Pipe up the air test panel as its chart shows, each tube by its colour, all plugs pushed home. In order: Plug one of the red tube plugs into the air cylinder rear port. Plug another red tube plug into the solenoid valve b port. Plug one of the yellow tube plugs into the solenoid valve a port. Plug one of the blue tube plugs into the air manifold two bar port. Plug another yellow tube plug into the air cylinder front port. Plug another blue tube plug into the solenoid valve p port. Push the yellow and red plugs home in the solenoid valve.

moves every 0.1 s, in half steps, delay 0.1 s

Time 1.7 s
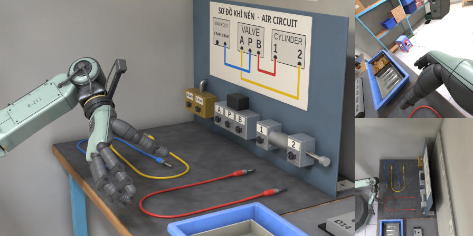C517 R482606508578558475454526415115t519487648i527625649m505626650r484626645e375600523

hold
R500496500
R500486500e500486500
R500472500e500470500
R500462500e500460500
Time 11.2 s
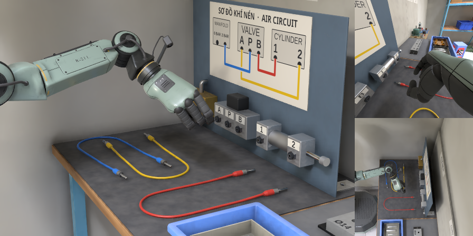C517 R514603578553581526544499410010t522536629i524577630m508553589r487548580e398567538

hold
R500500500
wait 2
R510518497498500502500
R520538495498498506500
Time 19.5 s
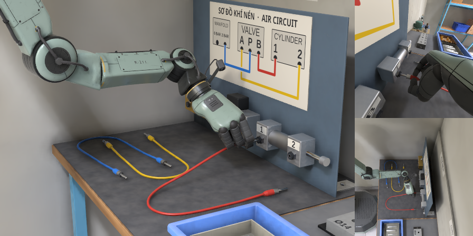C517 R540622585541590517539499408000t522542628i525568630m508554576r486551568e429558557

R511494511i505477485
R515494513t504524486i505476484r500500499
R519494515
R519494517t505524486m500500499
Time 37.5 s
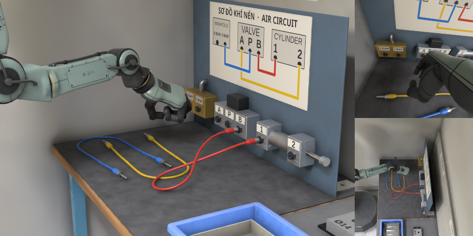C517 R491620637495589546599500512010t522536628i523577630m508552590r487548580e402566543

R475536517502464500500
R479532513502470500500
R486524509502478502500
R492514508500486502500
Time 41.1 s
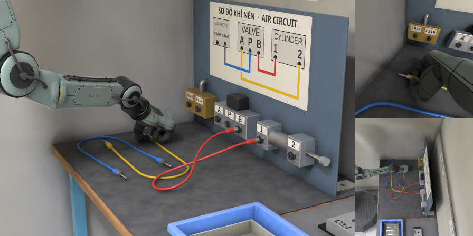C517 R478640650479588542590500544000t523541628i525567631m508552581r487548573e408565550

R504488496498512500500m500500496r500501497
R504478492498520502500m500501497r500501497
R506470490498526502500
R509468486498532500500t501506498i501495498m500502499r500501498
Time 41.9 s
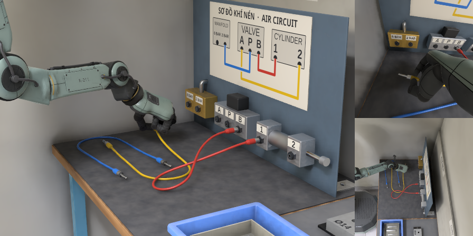C517 R483630645495589545600502507001t522541628i525567631m508554576r486552568e403566547

R521482475498534502500
R523482475498534502500t501511496i502490495
R523484473498536502500
R523484473498536502500
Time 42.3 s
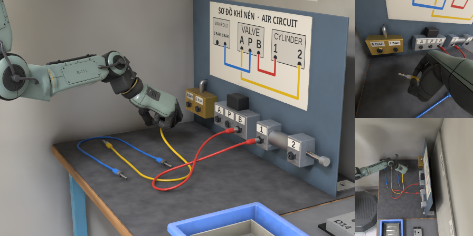C517 R488626639505589544598504481000t522542628i525568631m508554576r486552568e403566547

R523484475498534502500
R523484475498534502500
R525484475498534504500
R523484475498534504500
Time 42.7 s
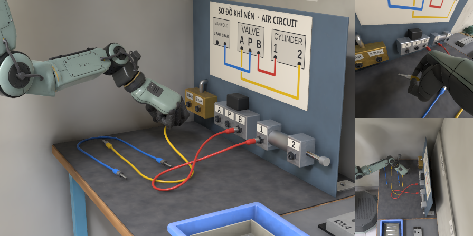C517 R494622633515590541589505455000t522542629i525568631m508554576r486552568e405565550

R523482475498536502500t502508496i502491495
R523486477500536502500t502509495i502490494
R525488481500534502500
R527494487498534504500t501509496i501491495
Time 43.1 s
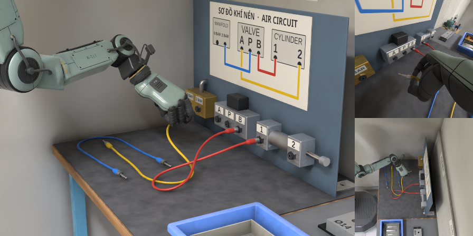C517 R500619628524590536574507433000t523542629i525568631m508554576r486552568e409564556

R528502497498534504500t501505497i501494497m500500499r500500499
R530510505500534504500t500504498
R527514511500534502500i501495498
R523514511500528502500t501506497i501494497
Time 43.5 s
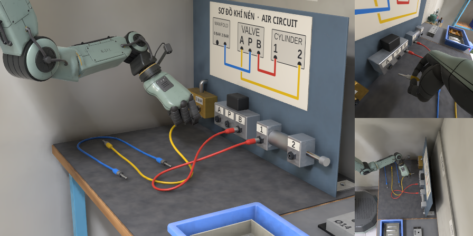C517 R507620627530591528553509416001t523541629i525567631m508554575r486552567e416560565

R518510509500520502500t501507497i501493497
R512506505500512502500t501508497i501492496
Rt501509496i501491495
hold
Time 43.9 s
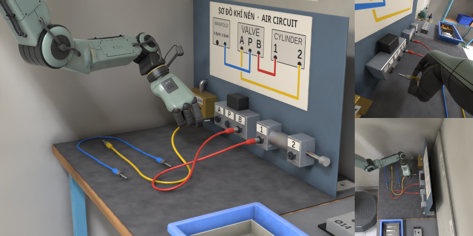C517 R510622629533591524541509409001t522541629i525567631m508554575r486552567e423554574

R498498500500500500500
Rt501508496i501493496
R504500502500502498500t501505498i501496498
R512500505500504494500
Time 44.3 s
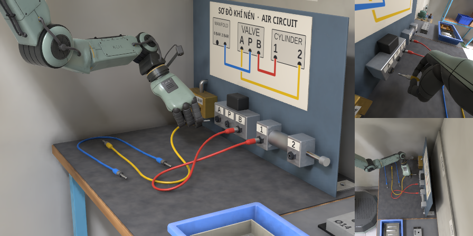C517 R510622629533591524541509409001t522541629i524567631m508554575r486552567e423554574

R516500507502506492500
R516500507
R514500507502502498500
R512500505i501495497
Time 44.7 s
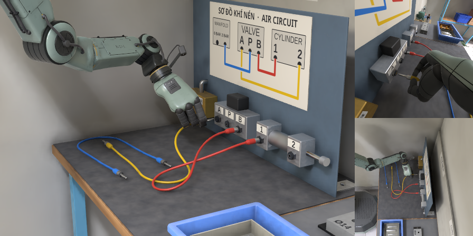C517 R514622630537590524538509408001t522541629i525567631m508554575r486552567e425553576

R512500505t501506497
R514498507i501494497
R510498504
hold
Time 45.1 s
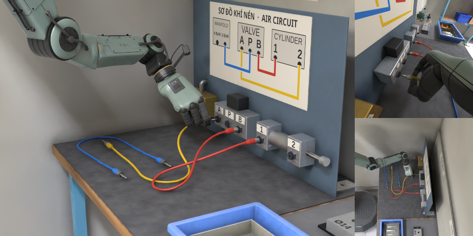C517 R516622632538589524538509408001t522541629i525567631m508554575r486552567e427551579

hold
hold
R504500504t502510496i502490495m500499502r500499501
R510500508t502515493i502486492
R513498511t502516492i502486491m500500501r500500501
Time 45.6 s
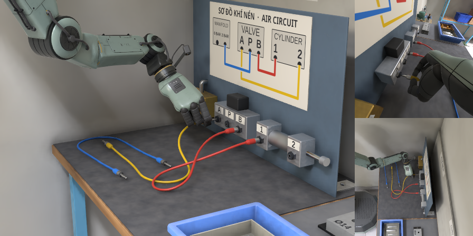C517 R517622632538589524538509408000t523541629i525567631m508554576r486552567e428550579

R515496513t503518490i503483489
R517494515t504520489i502480487
R513494517t505522487i501478484m500500499
R511494515t506524486i504476482
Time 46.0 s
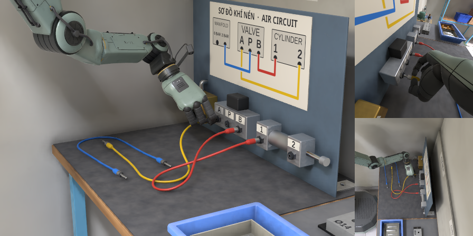C517 R519622634538589524538509408000t521542628i526568632m508554577r486552568e431547582

R509494516r500500499
R511492515
R515492513t507524486i506475482
R515494513
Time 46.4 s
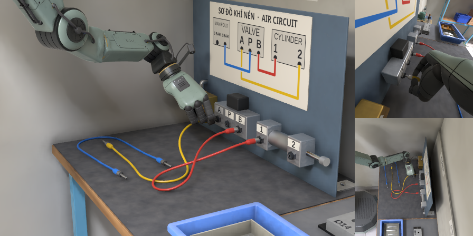C517 R519621634537590524537509408000t520543628i524568632m508554576r486552567e432546583

R515496513t506523486
R517498515
R517498517
R519496519
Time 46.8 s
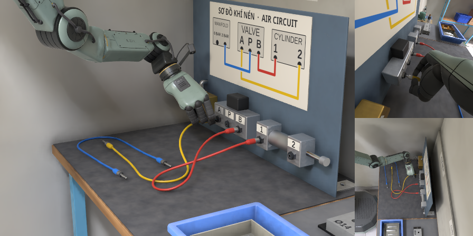C517 R520622634538590524538509408000t519543628i524568632m508554576r486552567e432546584

R525492521
R527490521
R527490519
R521492517
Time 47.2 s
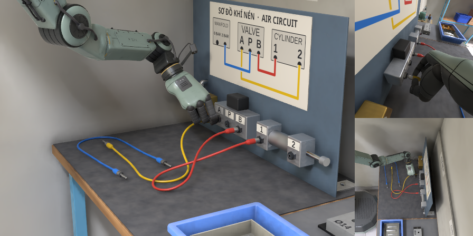C517 R521622635537590523537509408000t518544627i524569632m508554576r486552567e434544585

R515494515
R508496508
R504498502
R502500500
